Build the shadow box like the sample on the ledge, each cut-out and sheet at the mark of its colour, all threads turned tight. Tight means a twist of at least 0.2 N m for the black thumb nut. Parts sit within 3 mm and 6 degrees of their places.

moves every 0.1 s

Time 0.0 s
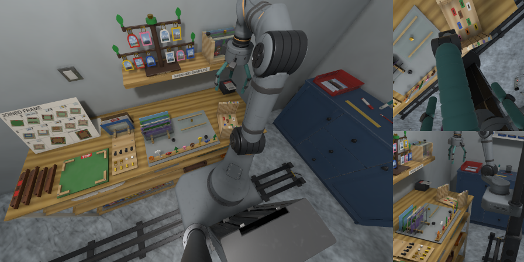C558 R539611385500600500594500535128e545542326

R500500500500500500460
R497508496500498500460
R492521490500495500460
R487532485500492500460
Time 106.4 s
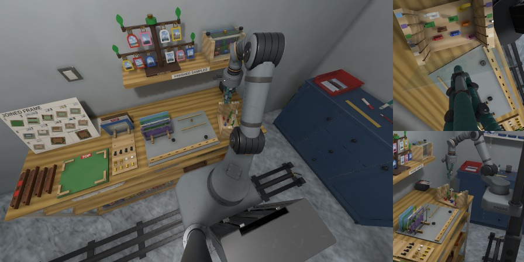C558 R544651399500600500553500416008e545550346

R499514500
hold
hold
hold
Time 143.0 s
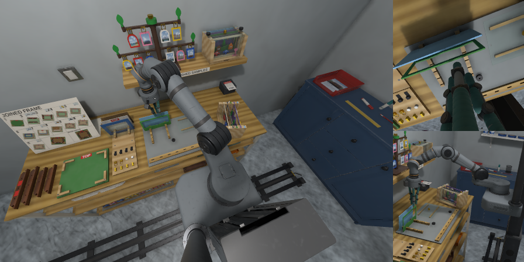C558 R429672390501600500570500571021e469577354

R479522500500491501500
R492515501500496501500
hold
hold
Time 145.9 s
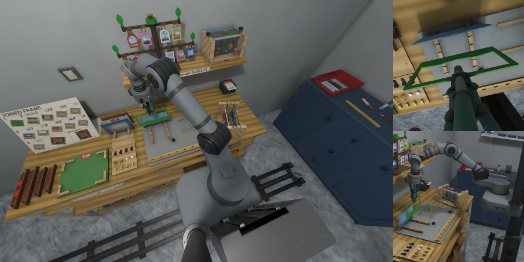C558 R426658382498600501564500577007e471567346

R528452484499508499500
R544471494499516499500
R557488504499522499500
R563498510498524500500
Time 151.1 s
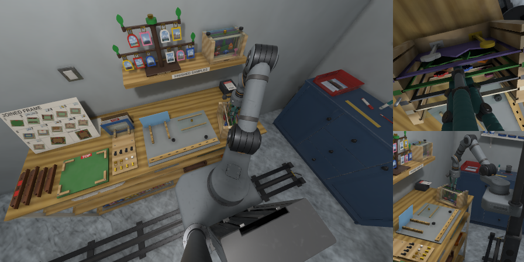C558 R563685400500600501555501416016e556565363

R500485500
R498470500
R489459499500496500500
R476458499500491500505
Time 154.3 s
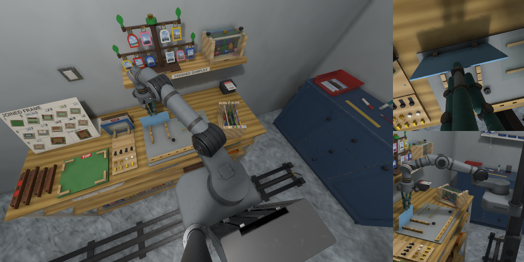C558 R420679397499600500564501577021e462591357

R499516500
R499519501
R499517502
R499509501
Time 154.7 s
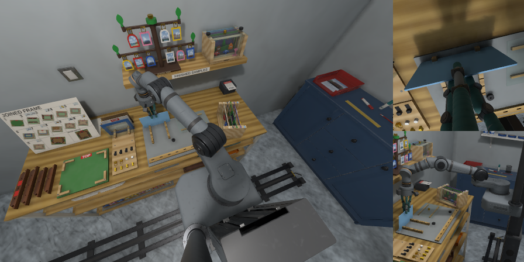C558 R420686398500600500564500577021e461595358

hold
hold
R500500500500500500479
hold
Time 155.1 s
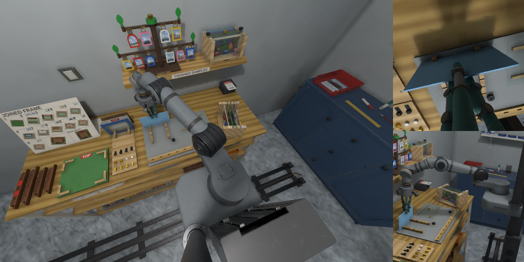C558 R420686398499600500564500577018e461596358

hold
hold
hold
hold
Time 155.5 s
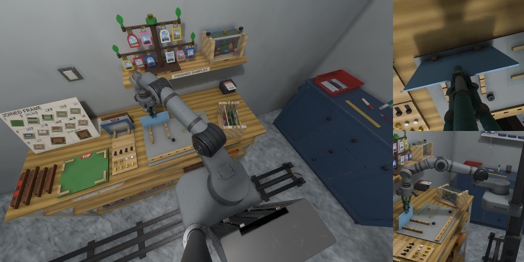C558 R420686398500600500564500577008e460596358

hold
hold
R500487500
R501473498
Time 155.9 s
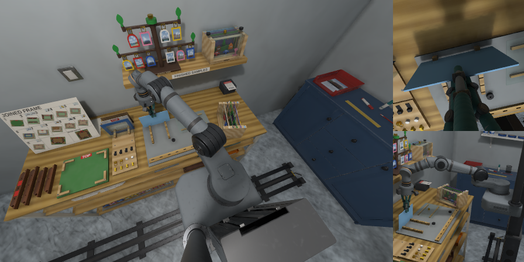C558 R420683397499600500564500577007e461595358

R504460490
R507453481
R509447476
R511444474
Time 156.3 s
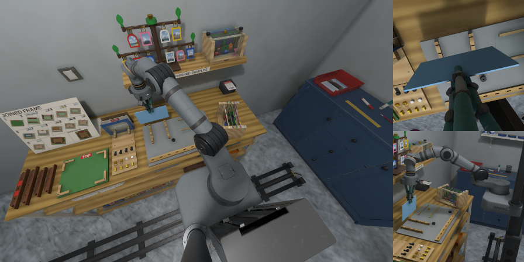C558 R423662390499600501564500577007e466577352

R518446475499503499500
R527451478499507499500
R543469489499513499500
R558487500499519499500e545476497
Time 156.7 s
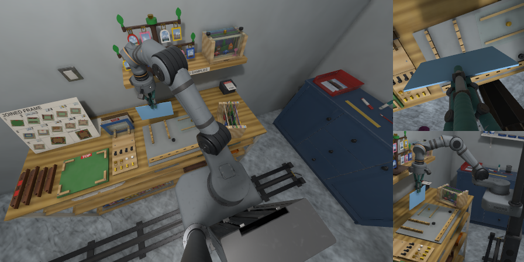C558 R437645383499600502574499567007e478560344

R565497507498523499500
R566500508498524500500
R564500507499523500500
R563500506500522499500
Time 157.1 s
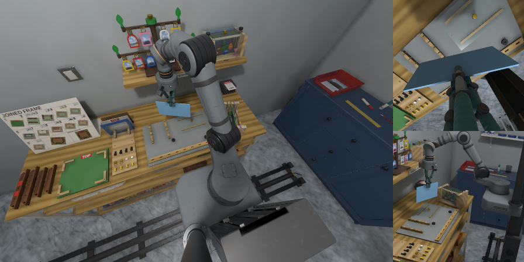C558 R465645386499600501593501537007e499552343

R564500507500522499500
R564500508499523499500
R564500508499523499500
R563500508500522499500
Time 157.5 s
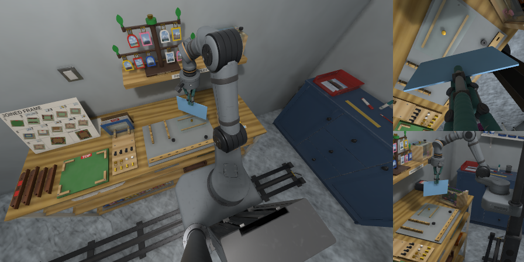C558 R493645390499600500600500504007e515548341

R564500507500523499500
R563500507500523500500
R564500507500523500500
R564500508500522499500
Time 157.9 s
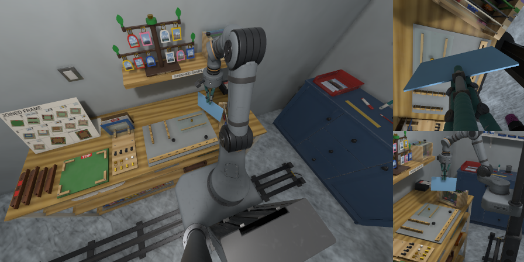C558 R521645393499600501595501470007e530546341

R563500508500522499500
R563500508500523499500
R563500508500523499500
R564500507500523499500
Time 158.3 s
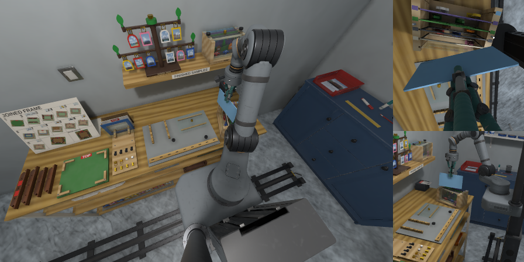C558 R545645397500600500582500442007e543547343

R563500507501522500500
R561501507501521500500
R552505506500518499500
R540511505500514499500
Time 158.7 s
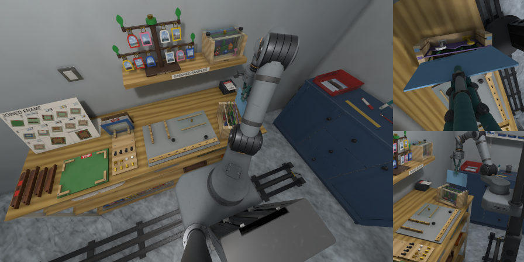C558 R572646400499600500558500419007e555551347

R521518503500508499500
R505521501
R499513500
R498504500
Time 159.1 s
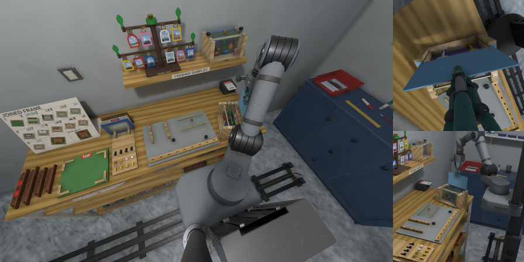C558 R576653400500600500554500416007e559554350

hold
hold
R500502501
R500504501
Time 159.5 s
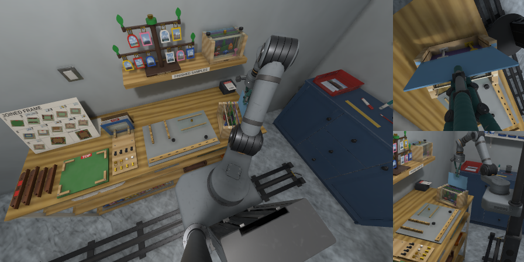C558 R576653401500600500554500416007e559555350

R500504501
R500503501
R500504500
R500505500
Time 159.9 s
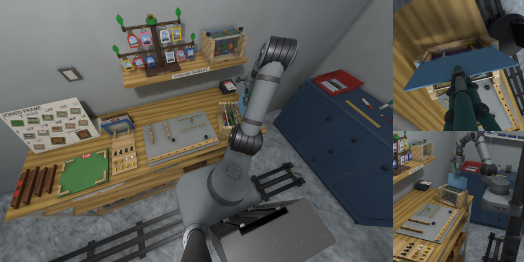C558 R576655401500600500554500416007e559555351

R500506500
R500505500
hold
hold
R500500500
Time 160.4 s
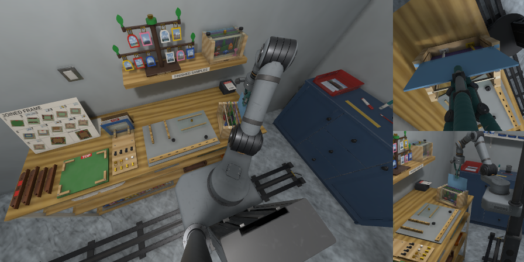C558 R576657401500600500554500416007e560556352

hold
R500502500
R500514500
R500529500
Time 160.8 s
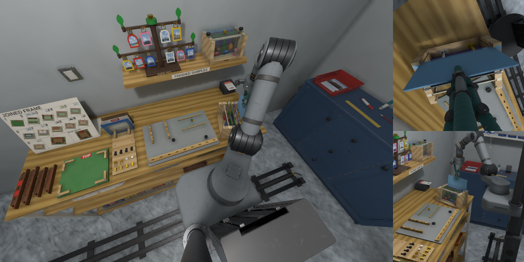C558 R576662401500600500554500416007e560557353

R500538500
R500539501
R499538500
R500535499
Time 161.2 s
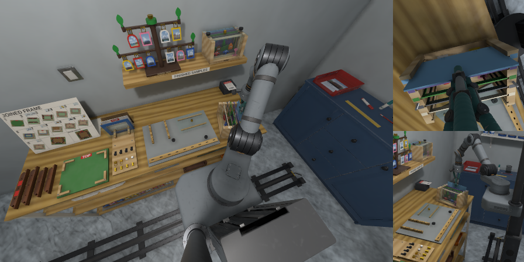C558 R576679401500600500554500416007e562564360

R500527499
R500518500501500500510
R500509500501500500509
hold
